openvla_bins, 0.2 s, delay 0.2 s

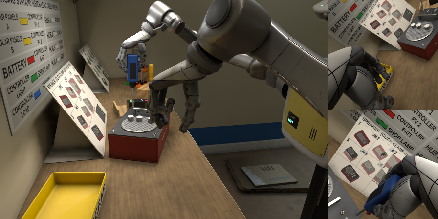R -124 -162 921, -4 93 36, -97 5 -24, 35, tips 15 26 134, 24 77 135, 7 78 135, -12 77 131. L 19 29 497, -3 93 36, 85 21 -48, 34, tips 14 -26 134, 26 -76 135, 7 -76 135, -11 -44 71. Base. Camera 1271, 2 -93 -36

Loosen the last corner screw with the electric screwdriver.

128 123 127 128 128 128 51 128 128 128 128 128 128 128 128 128 128 128 128 124 122 137 133 125 121 98 128 130 128 128 126 128 127 127 128 128 128 128 128 128 128
